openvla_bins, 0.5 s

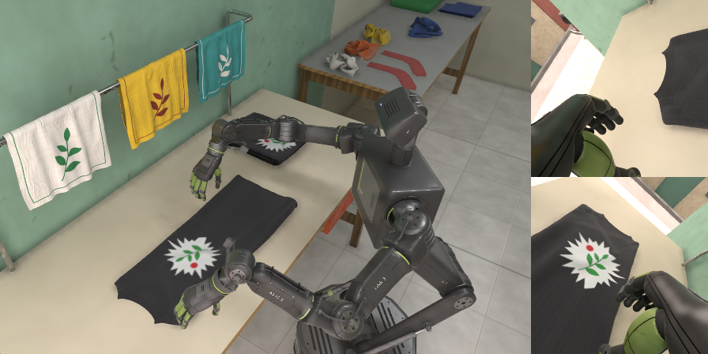R -195 50 1555, -2 77 63, -58 50 -64, 61, tips 15 9 124, 21 85 125, 4 85 125, -13 85 122, -28 88 109. L -173 360 1172, -4 77 63, 99 -6 13, 62, tips 15 -8 124, 21 -85 125, 4 -85 125, -13 -85 122, -28 -88 109. Base. Camera 1968, 3 -77 -63

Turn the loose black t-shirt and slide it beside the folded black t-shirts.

128 129 126 128 128 128 163 128 128 128 128 128 128 128 128 128 128 128 128 128 128 128 128 130 127 128 128 128 165 128 128 128 128 128 128 128 128 128 128 128 128 128 128 128 127 122 132
